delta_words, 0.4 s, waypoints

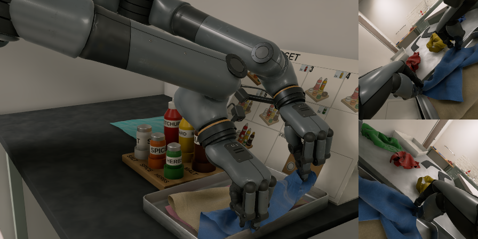R 119 346 599, 3 100 -5, 61 -6 -79, 0, tips 16 35 124, 24 51 125, 6 44 73, -13 40 66. L 247 319 737, 10 99 -12, -40 15 90, 0, tips 13 -41 124, 24 -50 125, 6 -45 64, -14 -43 56. Base. Camera 390, 0 28 96, 100 -1 0

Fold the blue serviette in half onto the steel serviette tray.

R up 2 near 1t501505499i499498498m500500500r500500501 L right 0 ccw 1 open 1t506482494i499516492m500500500r500501501 B500500500
